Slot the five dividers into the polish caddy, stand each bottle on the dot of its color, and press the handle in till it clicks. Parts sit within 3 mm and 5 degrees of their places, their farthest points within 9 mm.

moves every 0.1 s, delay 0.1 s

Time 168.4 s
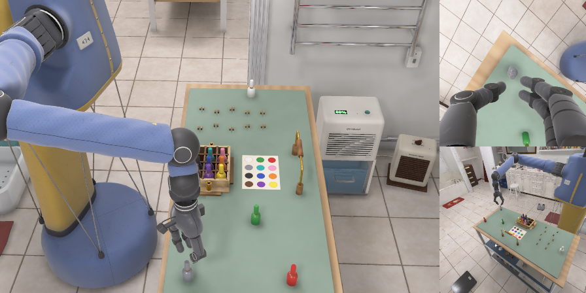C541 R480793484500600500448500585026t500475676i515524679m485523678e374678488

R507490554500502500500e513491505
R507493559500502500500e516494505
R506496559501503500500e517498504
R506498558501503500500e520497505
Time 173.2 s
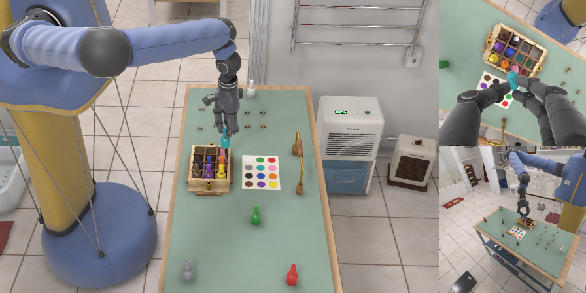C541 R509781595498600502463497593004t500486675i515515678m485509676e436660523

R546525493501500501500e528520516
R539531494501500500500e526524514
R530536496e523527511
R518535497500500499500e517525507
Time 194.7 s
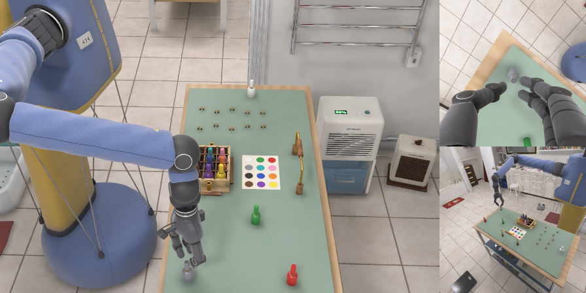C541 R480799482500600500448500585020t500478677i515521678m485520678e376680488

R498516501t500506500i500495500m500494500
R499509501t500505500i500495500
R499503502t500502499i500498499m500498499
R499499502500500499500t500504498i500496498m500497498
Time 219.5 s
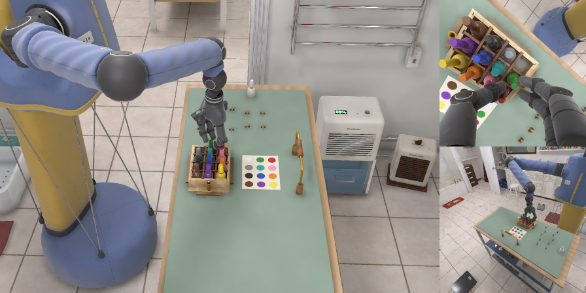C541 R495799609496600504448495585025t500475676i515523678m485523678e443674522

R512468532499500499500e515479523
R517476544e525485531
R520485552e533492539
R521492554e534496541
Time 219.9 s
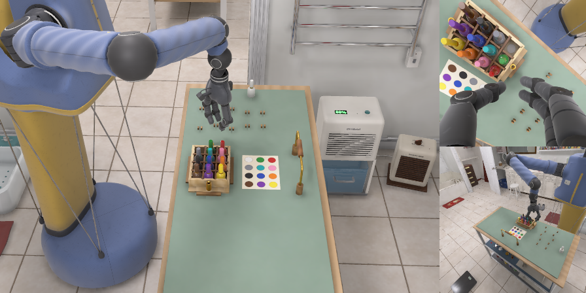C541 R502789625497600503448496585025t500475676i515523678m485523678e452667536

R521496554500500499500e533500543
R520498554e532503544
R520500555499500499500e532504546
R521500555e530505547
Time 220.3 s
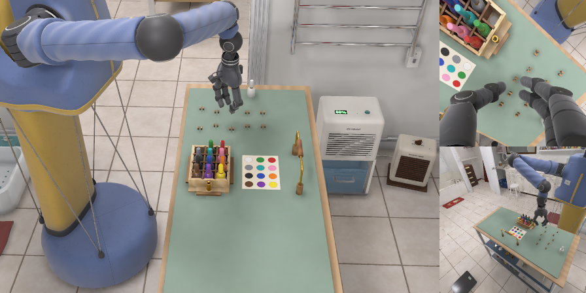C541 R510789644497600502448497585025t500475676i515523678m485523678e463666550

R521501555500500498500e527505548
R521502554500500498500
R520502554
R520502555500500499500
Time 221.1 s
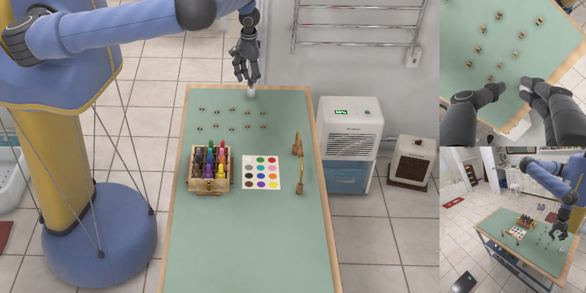C541 R528791690499600500448500585025t500475676i515523678m485524678e483670594

R516512540
R510514525
R504509511
R500503503
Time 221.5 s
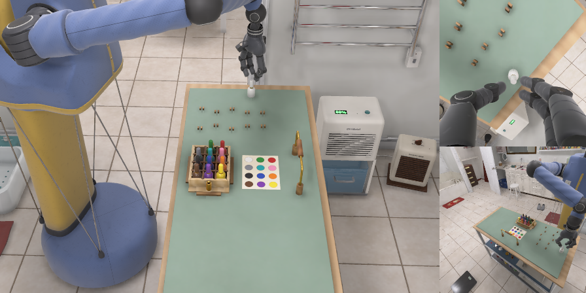C541 R534797704499600500448500585025t500475676i515523678m485524678e487675612

R499500500
R499499500500500499500
hold
R499501500t500504500i500495500m500495500
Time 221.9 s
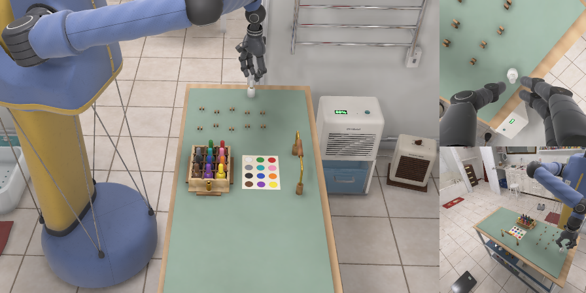C541 R534797705500600500448500585025t500475676i515523678m485524678e487676613

R499505500
R500510500t500504500i500495500m500495500
R500516500t500504500i500495500m500495500
R500517500t500504500i500495500m500495500
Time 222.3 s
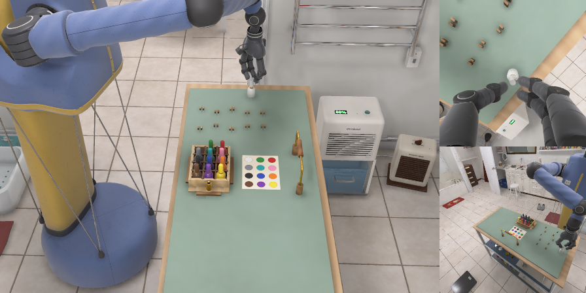C541 R534800705500600500448500585016t500480676i515518678m485519678e488677613

R499513500t500504500i500495500m500495500
R499506500t500504500m500496500
Rt500501499i500498499m500499499
Rt500503499i500496498m500498499
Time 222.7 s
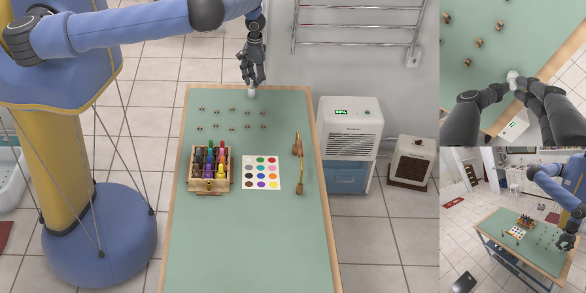C541 R534805704500600500448500585008t500484676i515515679m485513678e489681613

R499500501t500506497i500493497m500496498
Rt500507497
R499499501i500493498m500496499
Rt500506498
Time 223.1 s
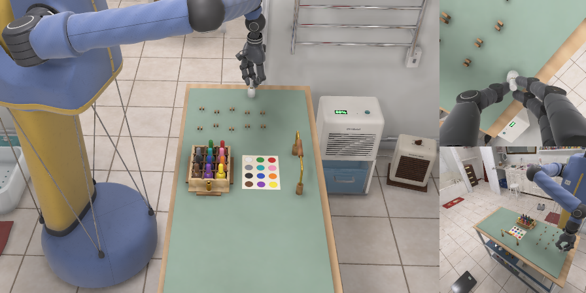C541 R534806704500600500448500585005t500485675i515514678m485510676e489682613

R498499500
Ri500492497
Rt500506498
hold
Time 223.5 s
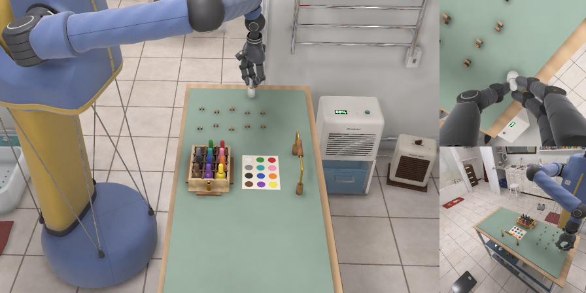C541 R534806704500600500448500585003t500485675i515514678m485508676e489681613

hold
R498493499
R496486496e497490494
R490480483e494484479
R483479469e492485464
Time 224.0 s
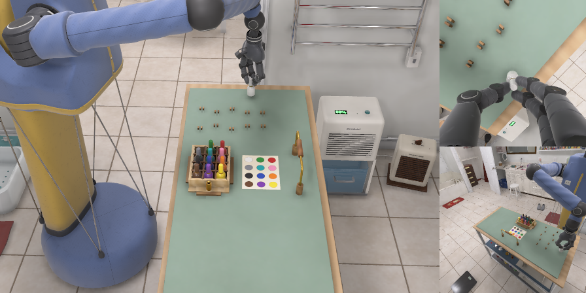C541 R533802703500600500448500585003t500485675i515514678m485508676e488679612

R478481458501500500500e490488453
R475485454501500501500e487489449
R474487452e485490448
R474488452500500502500e483492448
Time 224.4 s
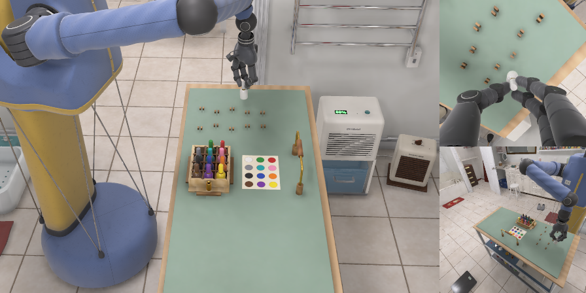C541 R524795685501600501448499585003t500485675i515514678m485508676e484673593

R474490452500500502500e481492449
R474492452
R474491451500500502500
R474491452
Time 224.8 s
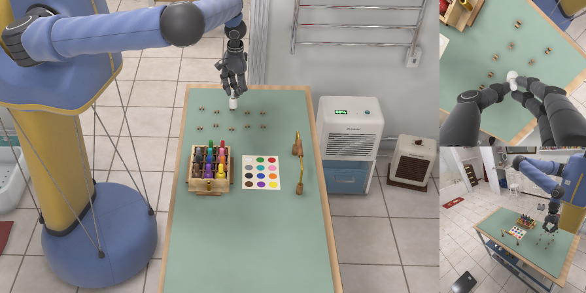C541 R512791662499600502448498585003t500485675i515514678m485508676e473668566

R474491452e473495452
R474492452500500501500e470494453
R473492452500500502500e467495452
R473492452500500502500e465497454
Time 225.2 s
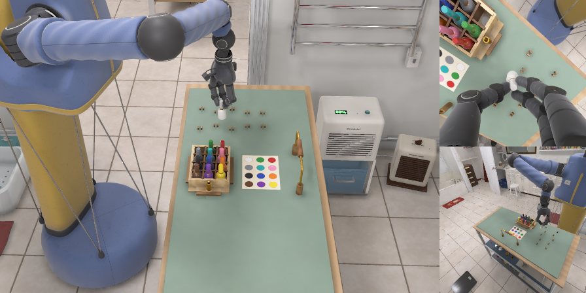C541 R502788644499600503448497585003t500485675i515514678m485508676e464666551

R474491452500500502500e463497456
R475491452e461498456
R475492453e460499458
R476495456500500501500e461501462
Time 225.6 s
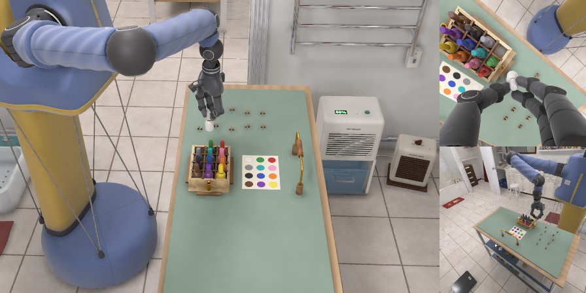C541 R492785623497600504448495585003t500485675i515514678m485508676e448665532

R480506465
R486516475
R493520487
R497517496
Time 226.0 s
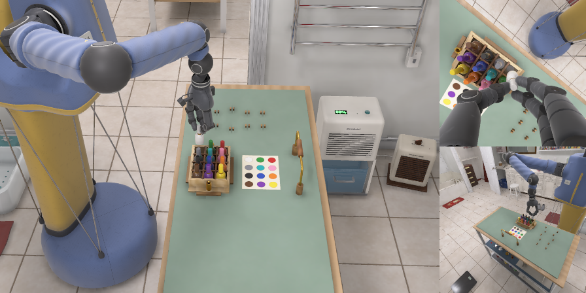C541 R484789609496600505448494585003t500485675i515514678m485508676e435667519

R499509501
hold
R499499501i500491497m500499500
hold
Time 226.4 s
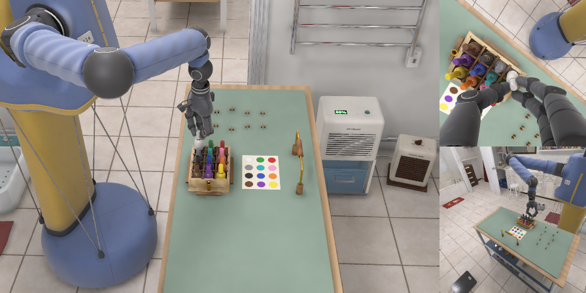C541 R484793608496600504448494585003t500485675i515514678m485508676e436671518

hold
R500502501
R500505501
R500510502
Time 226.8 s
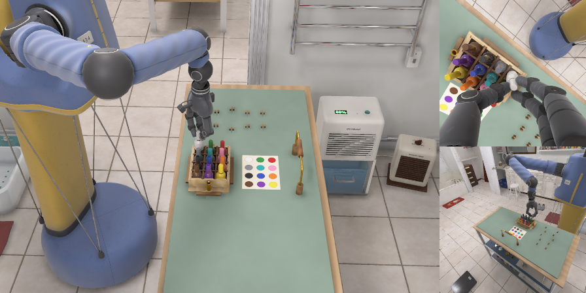C541 R484794608496600504448494585003t500485675i515514678m485507676e436671517

R499513502e504508501
R499515501
R499515501
R499512501500500500500
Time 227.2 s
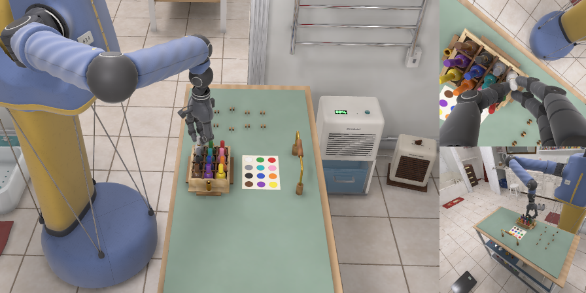C541 R484800608496600504448494585003t500485675i515514678m485507676e438674518

R500508502
R500503502i500490496
hold
hold
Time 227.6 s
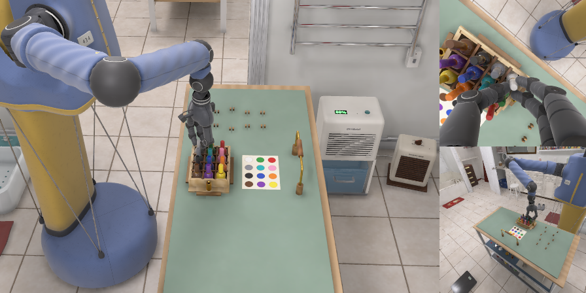C541 R484804608496600504448494585003t500485675i515514678m485507676e439677518

R499499501t500504499i500492497
R499500501t500501500i500497499
R499499501t500499500i500501500m500501500
R500498501t500498500i500502500m500503500
R500495501t500497500i500503500m500504500
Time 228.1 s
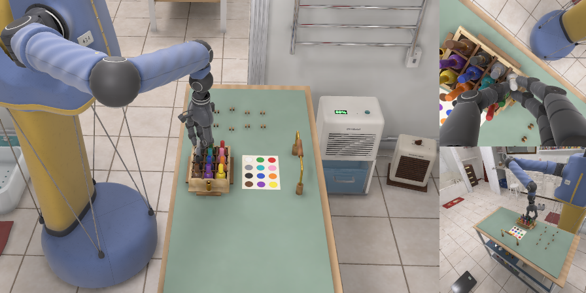C541 R484804608496600504448494585004t500485676i515515678m485507676e439677518

R499490501t500496500i500504500m500505501
R499483502t500492500i500507499m500512501
R499478502t500494501i500506500m500512502
R499481501i500504500e494488500
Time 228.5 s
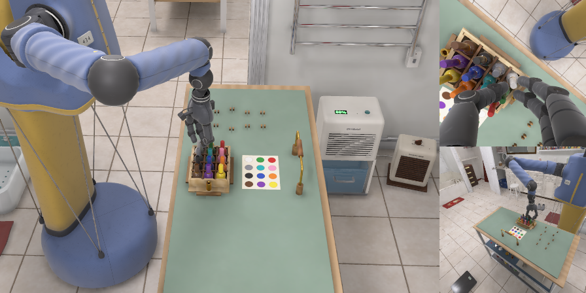C541 R484800608496600504448494585015t500479676i515520678m485514677e438675518

R499487501m500505501
Rt500499500
R500497501
hold
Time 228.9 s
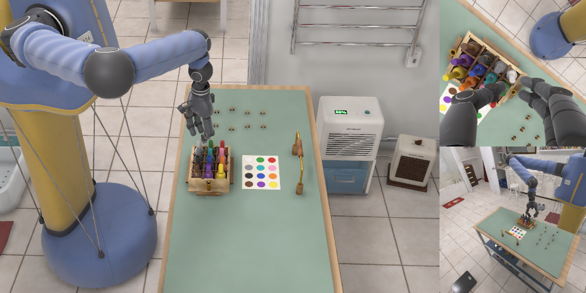C541 R484794608496600504448494585025t500476677i515523678m485523678e436671518

hold
R499492501t500496500i500504500m500504500
R501486501t500495500i500505500m500505500
R512481499499496500500
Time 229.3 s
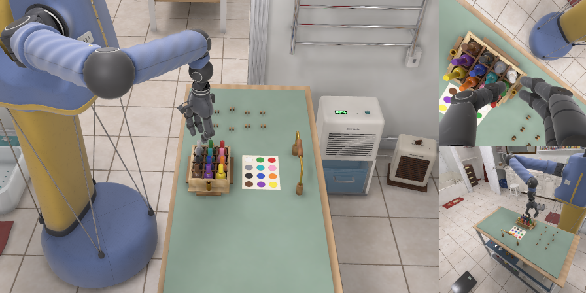C541 R484794608496600504448494585027t500474677i515524678m485524678e436671518

R524480496499492500500
R539482493500488499500m500501500e506489511
R548486490500485499500e510491513
R552490489499483499500e515493516
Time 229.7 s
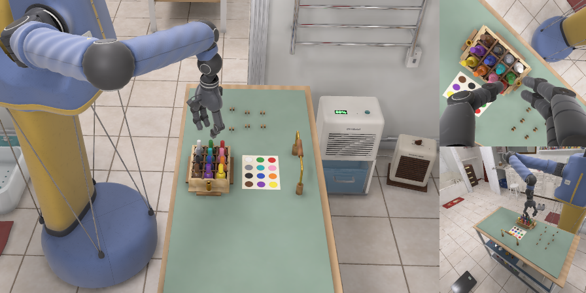C541 R493786606496600503439495579035t500470677i515528678m485528678e437666521

R551492489499482498500e517495518
R551493489499481498500e518496519
R550493490499480498500e518496520
R549494490499481498500e519496521
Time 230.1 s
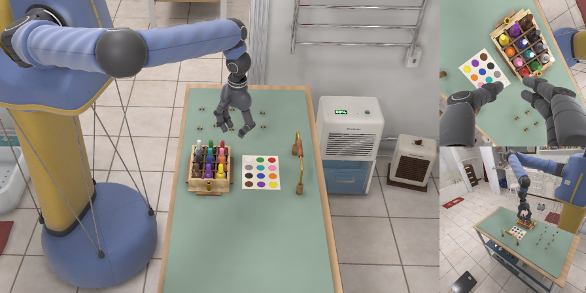C541 R518783600496600503419495558036t500470677i515528678m485528678e446662531

R549495490499481497500e520497523
R550496489499481497500
R551497489498481498500
R552497489498481498500
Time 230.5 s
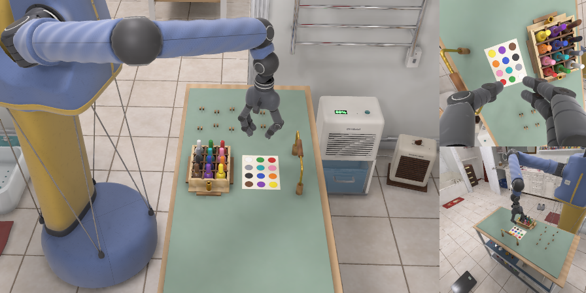C541 R536781596497600502407497537036t500470677i515528678m485528678e452661538

R552499489499482498500e525503532
R550503489499484497500
R545506490499487497500
R531509494499491498500
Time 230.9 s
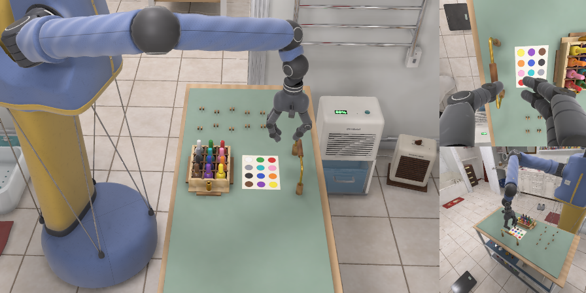C541 R561782590499600501400499509036t500470677i515528678m485528678e464663554

R516510497
R505506499
hold
R499499502
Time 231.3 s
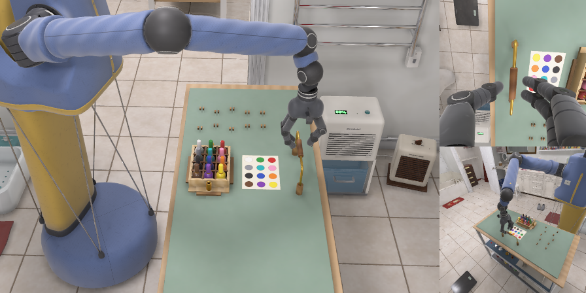C541 R568785589499600500400499504036t500470677i515528678m485528678e467665557

hold
hold
hold
R499501501t500505500i500495500m500495500
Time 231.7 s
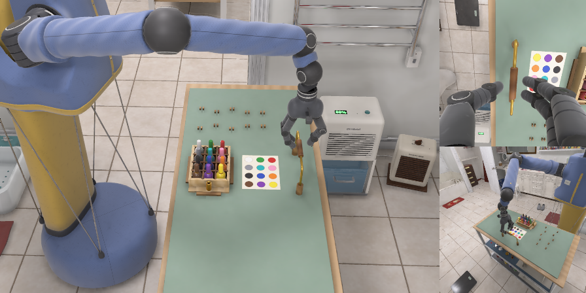C541 R568785589500600500400500504036t500470677i515528678m485528678e467665557

R499505502
R498510503t500505500i500495500m500495500
R498514504t500505500i500495500m500495500
R498512503t500505500i500495500m500495500
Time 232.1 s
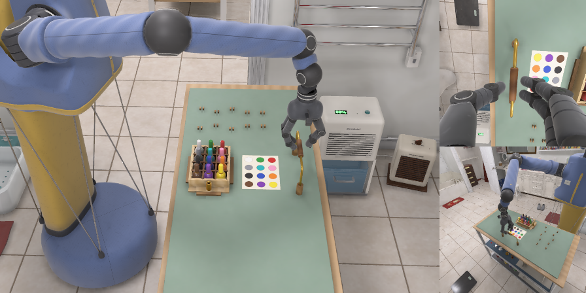C541 R567788589500600500400500504026t500475677i515524678m485524678e467667556

R499507503t500505500i500495500m500495500
R499502502t500505500i500494500m500495500
Rt500505500i500495500m500495500
Rt500501500i500499500m500499500
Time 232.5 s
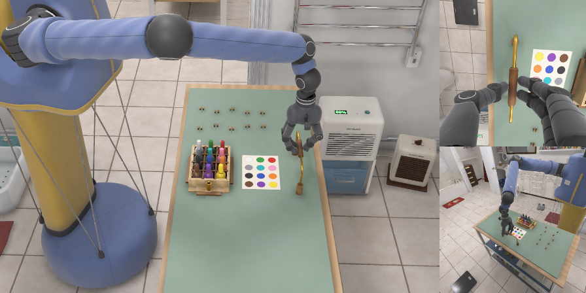C541 R567792590500600500400500504015t500480677i515518678m485518678e468669556

Rt500516493i500488495m500488495
Rt500530484i500477489m500477489
Rt500538476i500469484m500469484
R499497501t500538476i500469484
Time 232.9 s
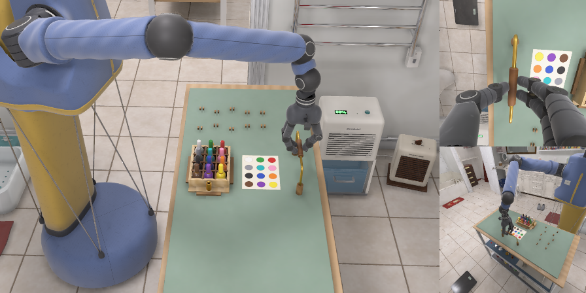C541 R567792590500600500400500504011t500483676i515517678m485517678e468669556

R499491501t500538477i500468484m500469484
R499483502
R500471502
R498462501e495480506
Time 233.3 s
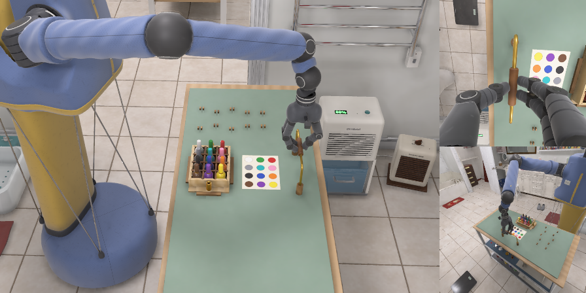C541 R567789590500600500400500504010t500484676i515516678m485516678e467668556

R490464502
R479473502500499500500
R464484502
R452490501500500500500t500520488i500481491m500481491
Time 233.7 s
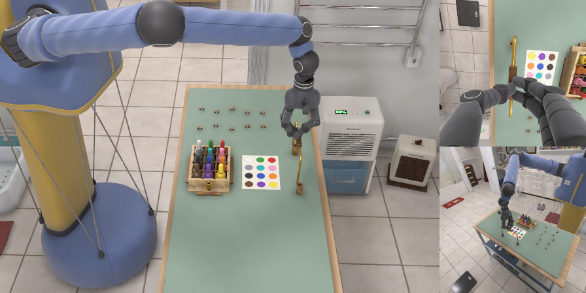C541 R563776590500600500400500503000t500499669i515505673m485505673e462658555

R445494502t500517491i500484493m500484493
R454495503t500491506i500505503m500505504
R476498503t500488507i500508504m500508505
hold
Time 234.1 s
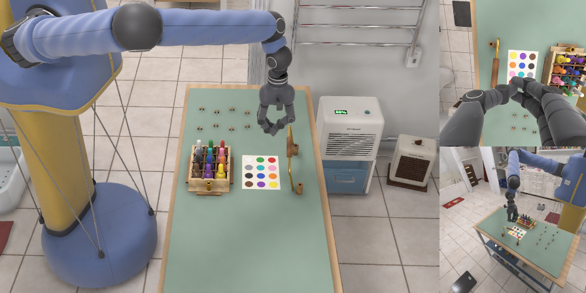C541 R543773590501600500400501503000t500497671i515506675m485506675e450654541

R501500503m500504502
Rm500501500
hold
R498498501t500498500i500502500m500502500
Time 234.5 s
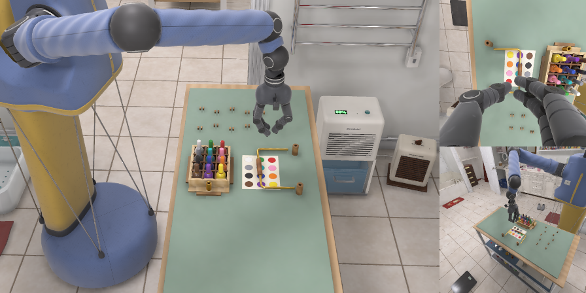C541 R542774591500600500400500503003t500487677i515512678m485512678e450654540

R497499502t500490500i500510500m500510500
R496502503t500484500i500516500m500516500
R493514505500499500500
R488530507
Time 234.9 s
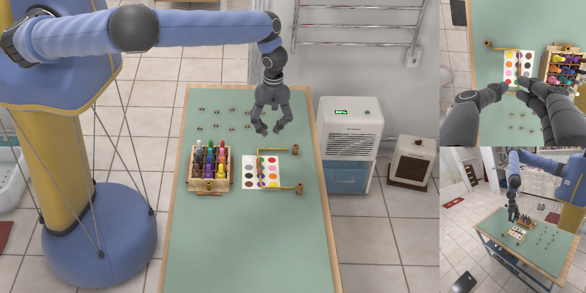C541 R541775591500600500400500503026t500475677i515523678m485523678e450655539

R487544507500498500500
R488551505500497500500e509529493
R491553505500497500500e511530496
R494550504500498499500e511531497
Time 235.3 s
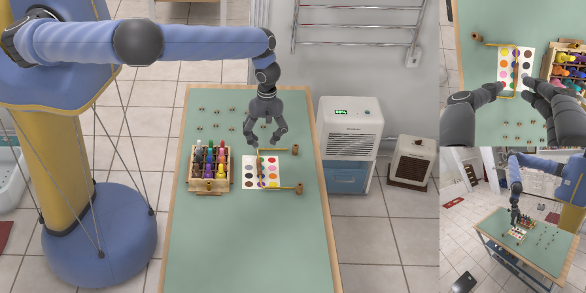C541 R537791593500600500400500500036t500470677i515529678m485528678e452663537

R496540503e509528497
R498527502e506519498
R499512501500499500500
R499504501
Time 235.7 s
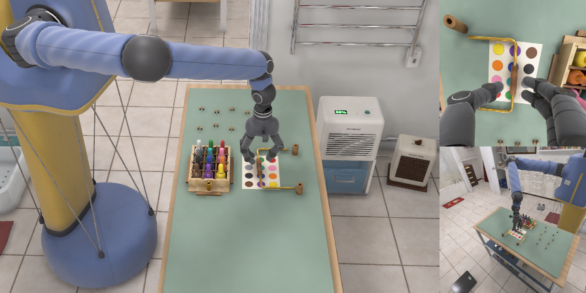C541 R535808593500600500400500498036t500470677i515529678m485528678e456673536

hold
hold
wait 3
R500498502
hold
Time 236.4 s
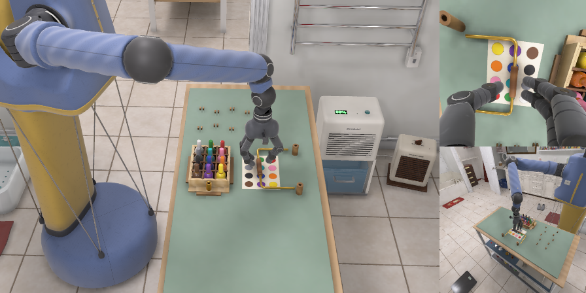C541 R535810593500600500400500498036t500470677i515529678m485528678e456674537

hold
hold
R499502501t500505500i500495500m500495500
R499506501
R498512501500501500500t500505500i500495500m500495500
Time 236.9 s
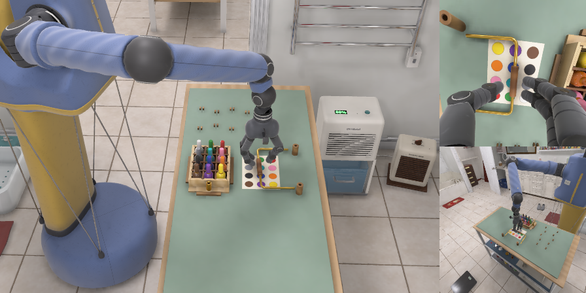C541 R535811594500600500400500498031t500473677i515527678m485526678e457674537

R498516501t500505500i500495500m500495500
R498515501t500505500i500495500m500495500
R499509502t500505500i500495500m500495500
R499503502t500505500i500495500m500495500
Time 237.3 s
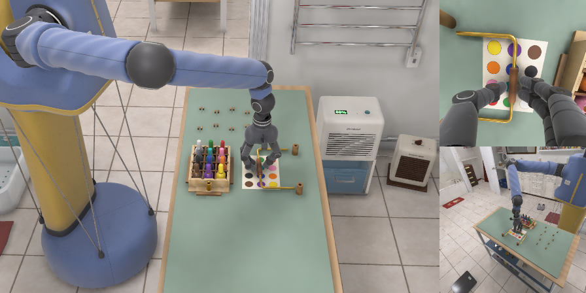C541 R535817594500600500400500498019t500479677i515521678m485520678e458679537

Rt500505500i500495500m500495500
Rt500501500i500499500m500499500
Rt500510496i500493497m500493497
Rt500521490i500485493m500485493
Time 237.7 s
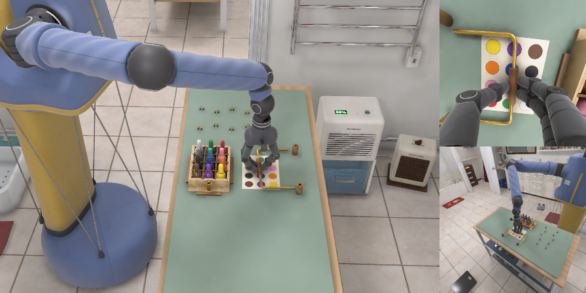C541 R535817594500600500400500498013t500482677i515517678m485517678e458679537

Rt500528485i500479490m500479490
R500497501i500480491
R499492501i500479491m500479491
R499484501
R500472501
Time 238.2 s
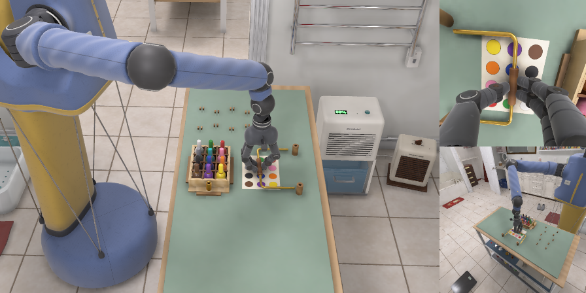C541 R535817594500600500400500498010t500484676i515516677m485516677e458678537

R502464501500501499500
R512467500e498484505
R525476498500501499500e506492511
R539488496500502498500e515501518
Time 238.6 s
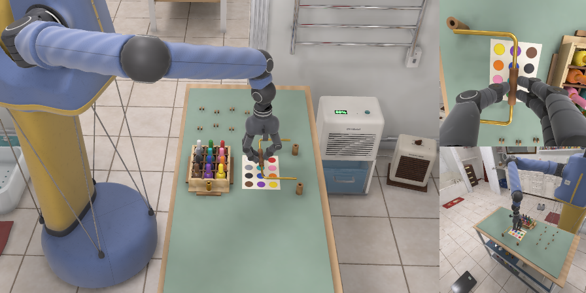C541 R537805593501600500400501499010t500484676i515516677m485516677e455671536

R547496495e519508521
R546505495500502497500e522515522
R539511496e519518518
R523514497499501497500e514518511
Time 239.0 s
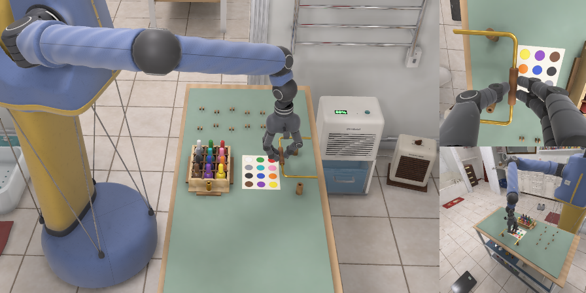C541 R555803591503600501400503502010t500484676i515516677m485516677e462673545

R509513499e507514504
R501508501e503508501
R499502502500501499500
hold
